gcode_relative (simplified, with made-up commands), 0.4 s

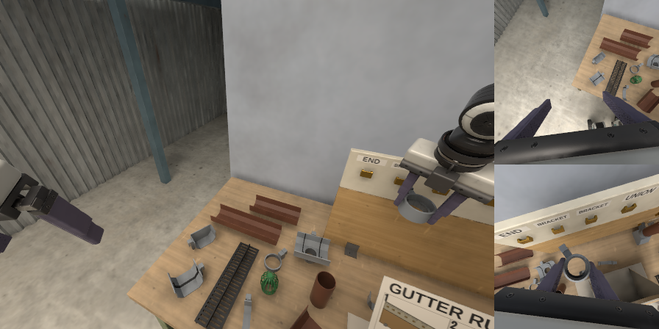R 443 -427 326, 22 -21 -95, -83 -55 -7, 57. L 389 278 391, 34 0 -94, 0 -100 0, 128. Base. Camera 159 -9 657, 83 -9 -54, -11 -99 0

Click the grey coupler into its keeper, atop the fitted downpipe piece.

T1 G91 G1 X-0.4 Y0.9 Z0.3 A0.0 B0.0 C0.0 S46.6
M100 (base) 28.6 -2.7 -9.6
